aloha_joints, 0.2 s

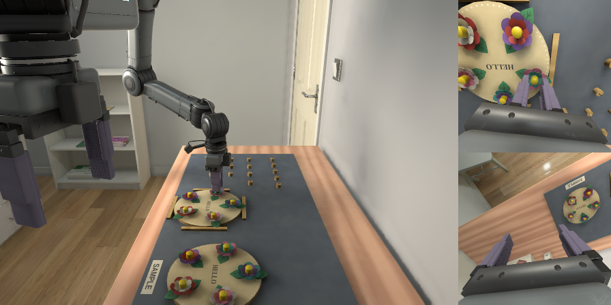R joints -24 102 9 126 -72 0 130, 326 -430 374, 0 0 -100, 0 100 0, 94. L joints -21 11 -13 101 -24 -76 44, 269 192 54, 0 0 -100, -9 100 0, 25. Torso joints 747. Base. Camera 580 -662 530, -28 89 -37, 96 29 -1
[-0.371, 0.195, -0.222, 1.763, -0.414, -1.334, 0.776, 0.27, -0.413, 1.780, 0.161, 2.202, -1.248, 0.004, 2.264, 1.00, 0.747, 0.000, 0.000, 0.000]

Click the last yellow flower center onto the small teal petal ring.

[-0.395, 0.163, -0.165, 1.817, -0.453, -1.380, 0.755, 0.27, -0.415, 1.781, 0.161, 2.203, -1.247, 0.004, 2.264, 1.00, 0.747, 0.000, 0.000, 0.000]
